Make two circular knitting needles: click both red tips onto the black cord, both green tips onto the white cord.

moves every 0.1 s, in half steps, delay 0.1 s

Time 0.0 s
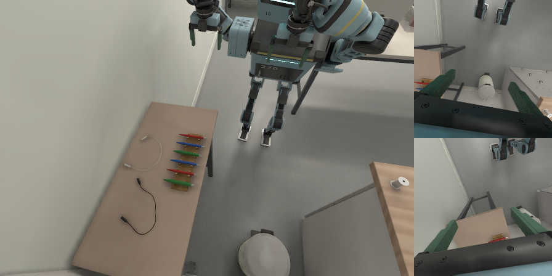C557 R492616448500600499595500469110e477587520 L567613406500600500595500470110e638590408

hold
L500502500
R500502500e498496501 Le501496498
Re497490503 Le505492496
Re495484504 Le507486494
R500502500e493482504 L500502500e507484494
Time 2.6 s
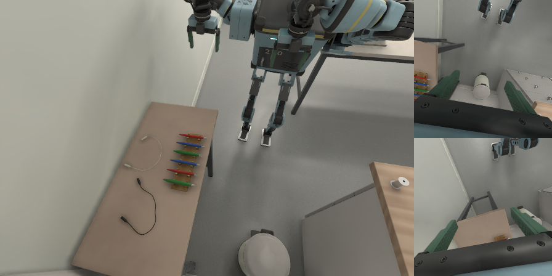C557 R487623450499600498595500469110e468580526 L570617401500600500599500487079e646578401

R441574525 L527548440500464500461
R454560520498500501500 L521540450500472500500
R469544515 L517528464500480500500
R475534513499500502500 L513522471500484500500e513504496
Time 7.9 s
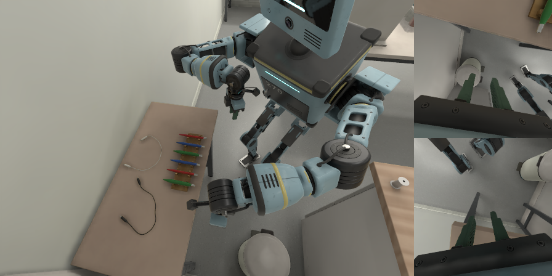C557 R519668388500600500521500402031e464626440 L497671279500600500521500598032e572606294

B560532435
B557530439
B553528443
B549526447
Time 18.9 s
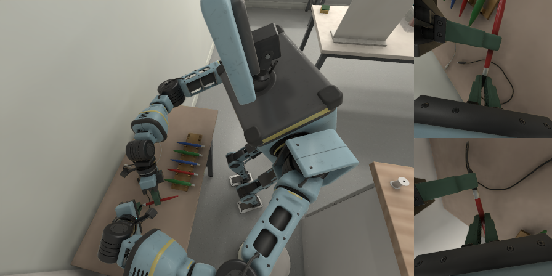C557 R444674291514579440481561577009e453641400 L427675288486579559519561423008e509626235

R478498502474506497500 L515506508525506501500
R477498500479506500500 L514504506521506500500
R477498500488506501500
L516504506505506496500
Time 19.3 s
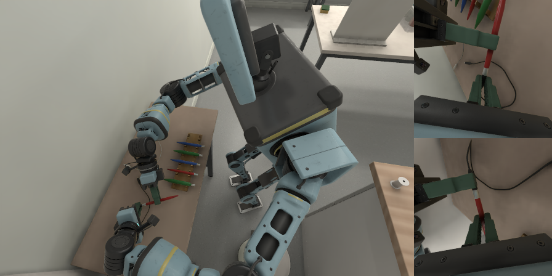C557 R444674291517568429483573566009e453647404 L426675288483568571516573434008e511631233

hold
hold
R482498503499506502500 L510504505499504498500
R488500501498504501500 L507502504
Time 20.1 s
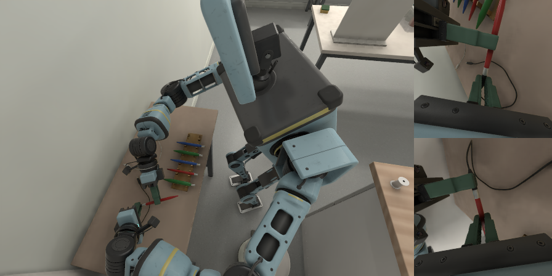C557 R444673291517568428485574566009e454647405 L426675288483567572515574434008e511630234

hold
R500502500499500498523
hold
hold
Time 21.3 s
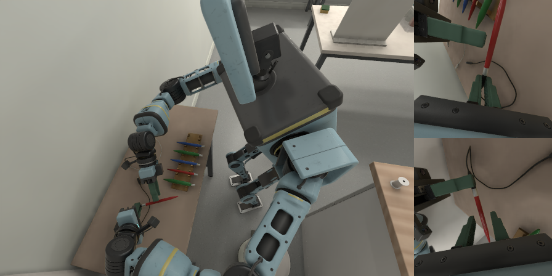C557 R442670296514570430486571569032e452645408 L426675288483568571516573433008e511630233

R474498524528524502500 L497508488474500495500
R468504526530524502500 L497510482469500492500
R465506524530526502500 L496512478468500490500
R465506524529526500500 L495514474468500490500
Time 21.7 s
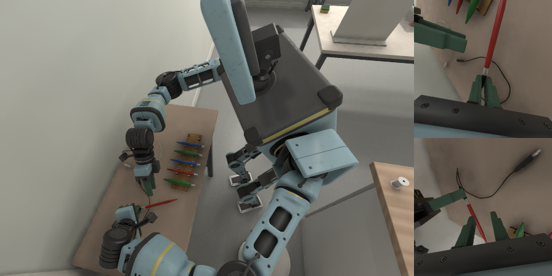C557 R435670302500584446501554584032e450634406 L426677284487583554519555419008e507624236

R465506524529526498500 L495516474467500493500
R465506524529524498500 L494514473467500493500e475468522
R465506524528524496500 L493514475467500493500e474470524
R464504527527526494500 L493512475467500493500
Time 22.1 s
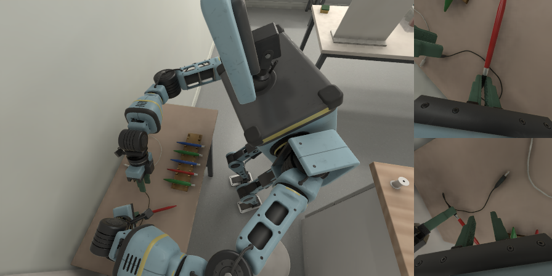C557 R428671307494594466519535592032e451627400 L424679279492594532522533408008e502618240

R466508526527526494500 L497516474466500491500
R467504524527524494500 L495512476468500490500
R469504523527524492500 L497514482469500492500
R471504521526526490500 L496514487471500494500
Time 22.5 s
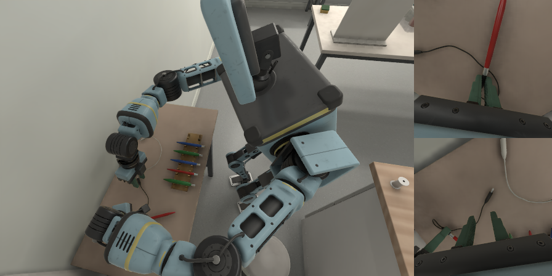C557 R422672312494599484535517592032e453624394 L423682274498599512523512403008e498616244

R477502515522522490500 L498514492482500495500
R488502508518522491500 L499514496491500498500
R495500504511540495500 L502510499
R498500501504560499500 L502506501500500500518
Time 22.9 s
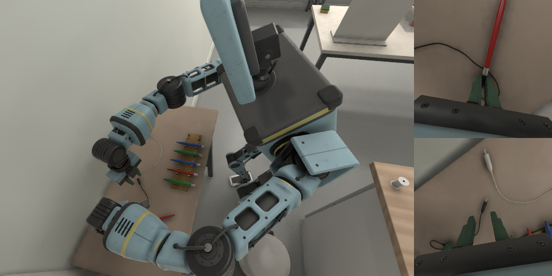C557 R418673315501600499553500585032e459622381 L423685273500600499523499403008e495615249

R499500502501568502500 L500504500
R500500500501564502500
R500500500500540500500
R500500500500516500500
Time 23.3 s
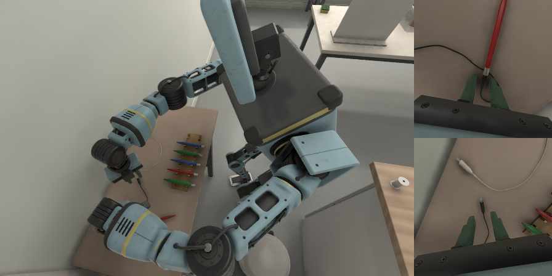C557 R418672315500600500585500553032e460622380 L423686273500600500523500403026e495616249

hold
hold
hold
L500500500
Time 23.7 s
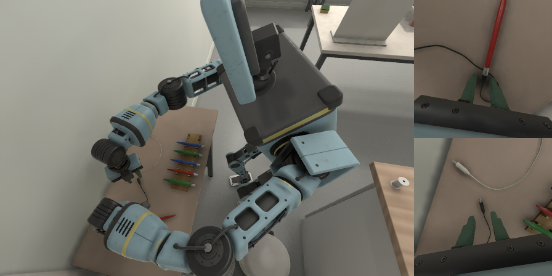C557 R418672315500600500587500550032e459622380 L423686273500600500523500403026e495616249

hold
hold
hold
hold
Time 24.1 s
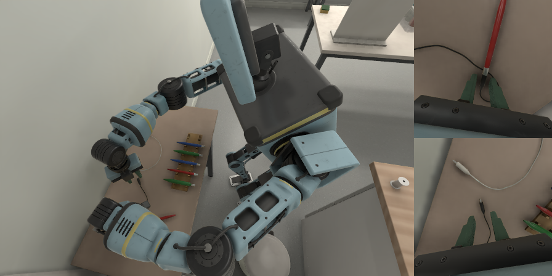C557 R418672315500600500587500550032e459622380 L423686273500600500523500403026e495616249

hold
hold
hold
hold
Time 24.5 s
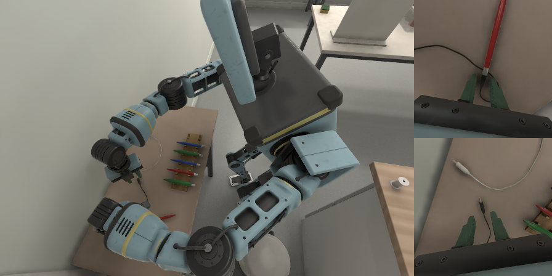C557 R418672315500600500587500550032e459622380 L423686273500600500523500403026e495616249

hold
L500494500
L500486500
L500472500
L502462501
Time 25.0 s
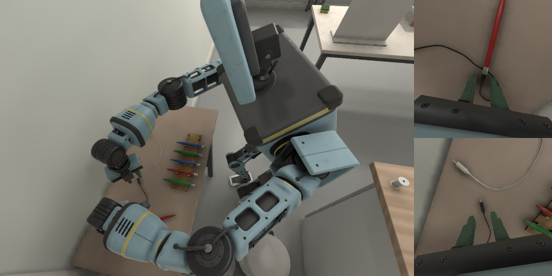C557 R418673315500600500587500550032e459622380 L423684273500600500523500403026e495615248

L509458504500506500500e510472493
Re500494500 L521462507500510500506
L535472513500512500500
L549482517500514500500
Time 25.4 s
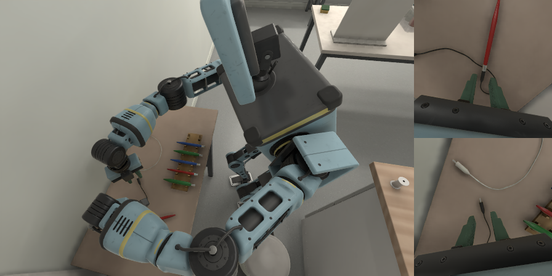C557 R418672315500600500587500550032e459621380 L426675274500600500518500402032e498609246

L558492521500514500500
L562492526500514500500
R500500500 L564494534500514500500
L562496543499514498500
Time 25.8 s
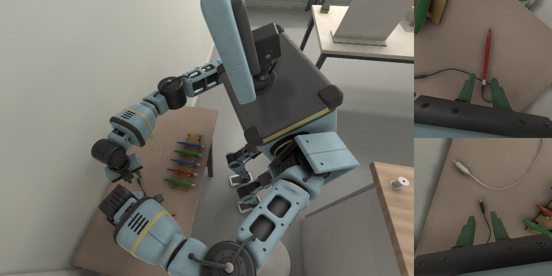C557 R418673315500600500587500550032e459621380 L439673279499600500508500400032e505607239

L558496556501514498500e509488495
L555494568502514499500e499486504
R500500500 L554494578500514500500e489486513
L550494588500516500500e479486523
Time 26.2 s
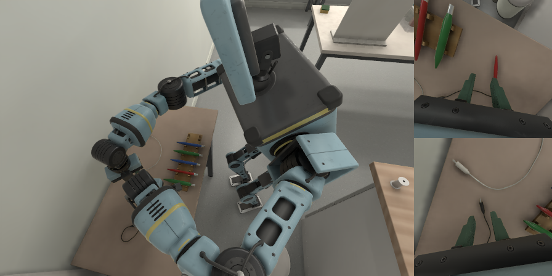C557 R418673315500600500587500550032e459622380 L449672290500600500499500400032e506606238

L545496593499514498500e468486534
L541496594501514498500e463490540
L539498593502514499500e463490544
L534498584500514500500
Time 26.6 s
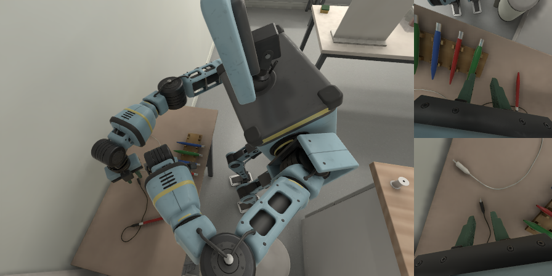C557 R418673315500600500587500550032e460622380 L461671312500600500487500401032e498602248

L526496561500512500500
L517498537502510499500
L507500517
L502500506
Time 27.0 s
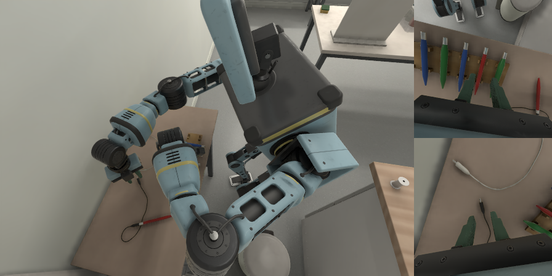C557 R418673315500600500587500550032e460622380 L465671323500600500479500402032e494601253

hold
hold
R499506502 L500506500
R499514502 L500514500
R497530503 L500528500498498499500
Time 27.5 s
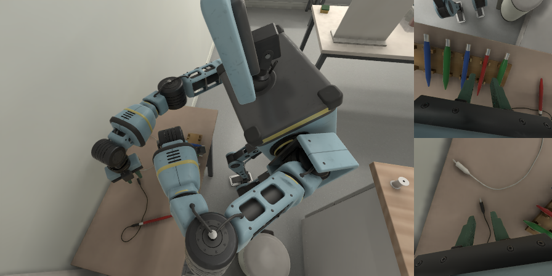C557 R418673315500600500587500550032e459622380 L465671324500600500479500402032e494602253

R497540505 L500538500
R497546505 L500544500
R498542501 L499544498
R500532500 L500532500e495512504
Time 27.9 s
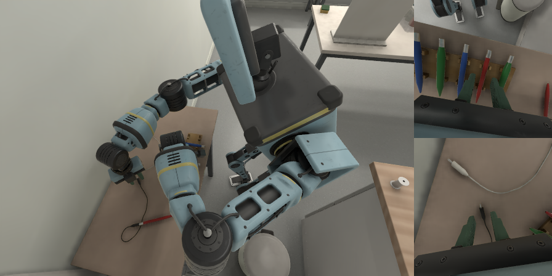C557 R417682316500600500587500550032e459627380 L466680324500600499479499402032e492607254

R502520499498500501500 L500520500e498504501
L500508500
R500504500
L500500500
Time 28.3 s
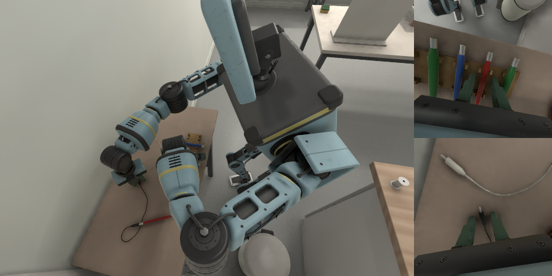C557 R417685316500600499587501550031e459628381 L466683323500600499479499402032e492608254

hold
hold
R500502500
R500500500500500500468 L500500500500500500468
R500498500
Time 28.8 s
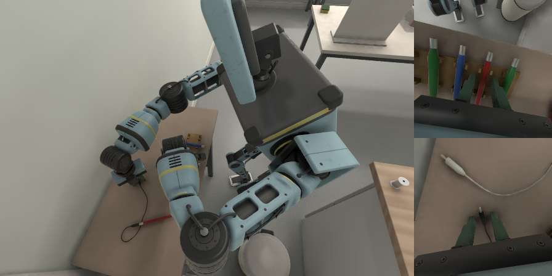C557 R417685316500600500587500550028e459628381 L466683323500600499479499402022e492608254

hold
hold
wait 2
L500498500
R500494500 L500488500
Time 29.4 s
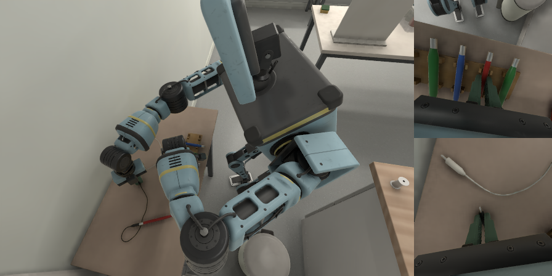C557 R417685316500600500587500550008e459628381 L466683323500600499479499402009e492608254

R500484500 L500474500
R501470502500498500500 L500450500502500499500
R500464508499494502500 L496432499
R500468523494484508500e467482559 L482434495510496497500
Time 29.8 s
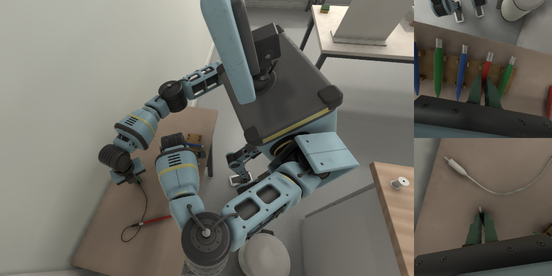C557 R417681316500600500586500550008e459627381 L466678323500600500479500402009e493605254

R501476539491476511500 L468446490518494497500
R502486560491472511500 L448468486522494496500e518508474
R505492576489470512500 L426488480524494495500e508522483
R510494578487468512500 L410502476526492497500e499536490
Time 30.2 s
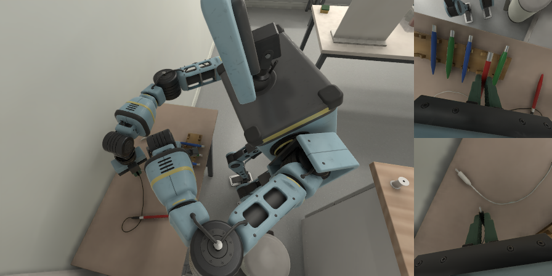C557 R417676324492600494577510563008e451624398 L459666321502599511483511402009e497603249

R515494566485468513500 L401506472529492498500e493538498
R522494541485468513500 L398510471529492498500
R527496515486466510500 L396512470527490499500
R533494484484466509500 L398512471527490499500
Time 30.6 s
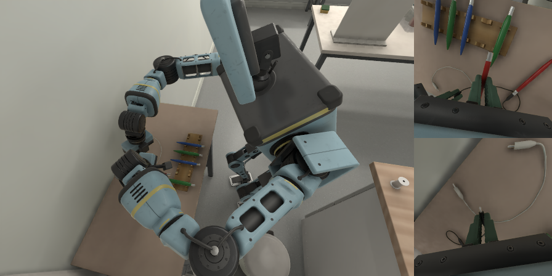C557 R421674338485596479556526579008e447627425 L436667315504594533490534406009e494614250

R540494457482466509500 L401512474529492498500
R547496432481468507500e500510479 L417514480527492499500
R550496413483468507500e501508458 L441518490525492501500
R547494410481468505500e502512456 L466518499519494501500
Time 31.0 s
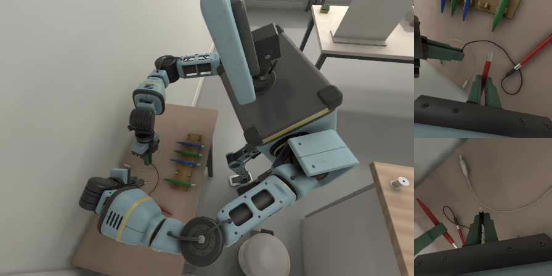C557 R428673330485592465536538585008e448629425 L418670310504587550496550413009e489621257

R538494421481468505500 L489518505
R523496441480468504500 L501514510502498501500
R510498462480468502500 L503512510
R500498477482474501500 L502506506
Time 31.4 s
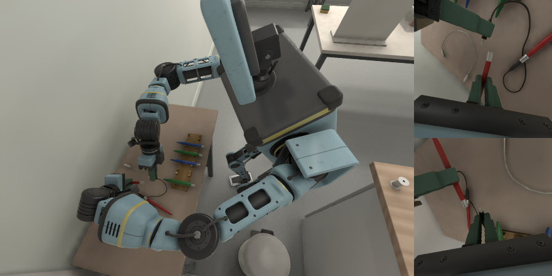C557 R437672312494585448511552585008e448634417 L414674311501582557498557418009e488626258

R497500488490486501500
R498500494496494501500
hold
R500500500
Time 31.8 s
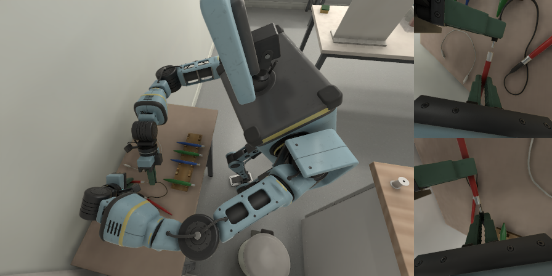C557 R436672310498582442502558582008e449636417 L414674312501582557498557418009e488626259

hold
hold
L502502499
R498500501
R496498501 L502502499
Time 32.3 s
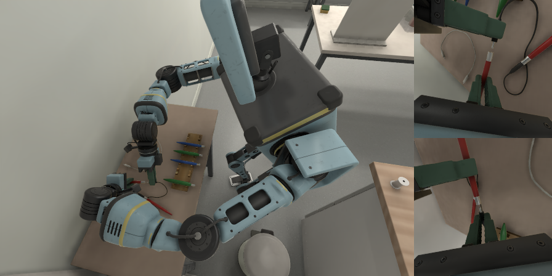C557 R436672310498582442502558582008e449636417 L415674311501582557498557418009e488626258

R494498500 L504502499
R494498500 L506500500
R494500500 L508500500
R490500501 L508500500499502498500
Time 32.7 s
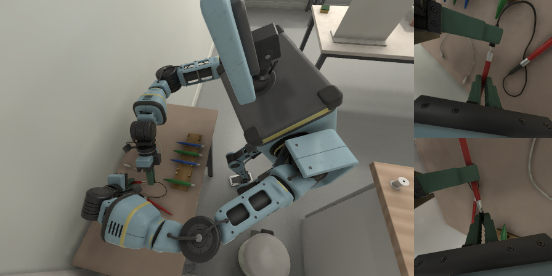C557 R435672310499582442502558582008e449635417 L416674311501582557498557418009e489626257

R486500502501502502500 L511502501
R483498505501504504500 L513504501499502496500
R481498505499504504500 L513504501501502496500e499496498
R481498505493504504500 L513504501507504496500e505502495
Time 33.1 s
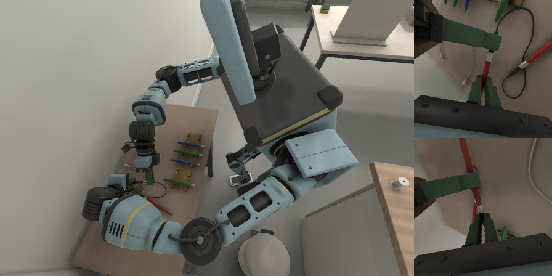C557 R434672310498582443502557582008e449635417 L417674311502582557499557418009e489626256

R476496505485504506500 L513504502515506496500
R476498505477504507500 L515506502524506495500
R476496505471506506500 L515504502528506496500
R477496507476506505500 L515506502522506496500
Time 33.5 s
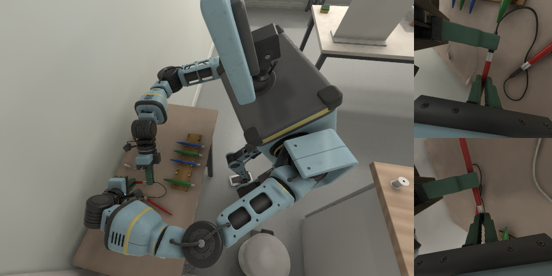C557 R434672309498572430502570572008e450641423 L417674311502572570498570428009e491630255

R479496506487506504500 L513504502513506496500
R485496504495504504500 L509502502505504496500
R492498502499502502500 L504502501502502499500
R496498501500500500500 L502500499
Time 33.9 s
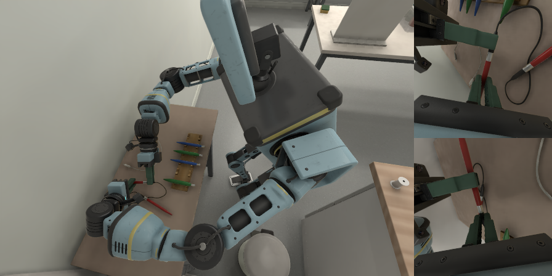C557 R434672309498568426502574568008e450644425 L417674312502567574499574433009e491632255

R502500499 L499502498500500500500
hold
L498500501499500502500
L498500501
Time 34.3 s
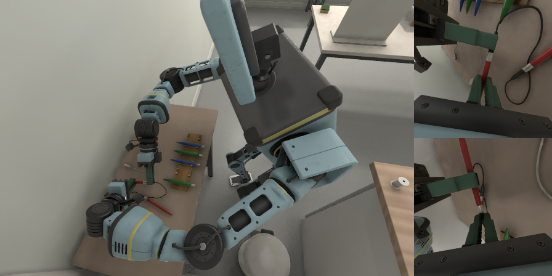C557 R434672309498568426502574568008e450644425 L417674312502567574499574433009e491633255

hold
L499500498500500500523
R502498499
hold
